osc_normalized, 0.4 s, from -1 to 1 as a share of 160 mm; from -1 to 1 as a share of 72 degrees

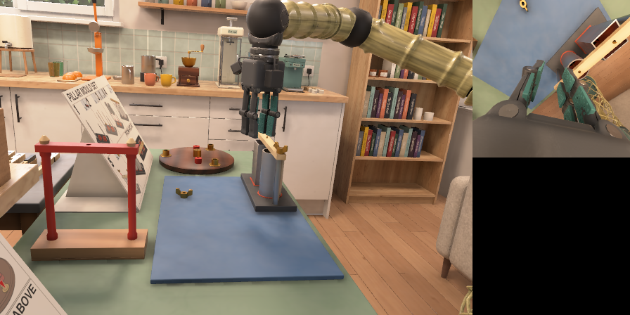R 757 16 205, 0 0 -100, -74 -67 0, 36. Camera 692 849 378, 13 -95 -28, -99 -15 7

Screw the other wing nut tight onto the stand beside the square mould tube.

[0.586, -0.036, -0.324, -0.002, 0.005, 0.383, 0.36]
